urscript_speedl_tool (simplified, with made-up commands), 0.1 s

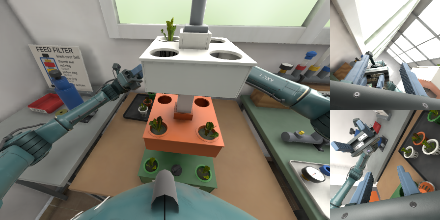R 38 239 417, -91 40 8, 37 73 58, 48. L -59 176 451, 85 -51 13, -18 -51 -84, 62. Base. Head 0 42. Camera 466, 0 67 74, 100 0 0

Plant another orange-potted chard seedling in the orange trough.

right: speedl(in_tool([-0.050, 0.050, 0.024, -0.44, -0.42, 0.36]), a=5)
right: rq_move(144)
left: speedl(in_tool([0.000, 0.000, 0.000, 0.00, 0.00, 0.00]), a=5)
left: rq_move(112)
set_base([0.000, 0.000, 0.00])
set_head([0.00, 0.00])
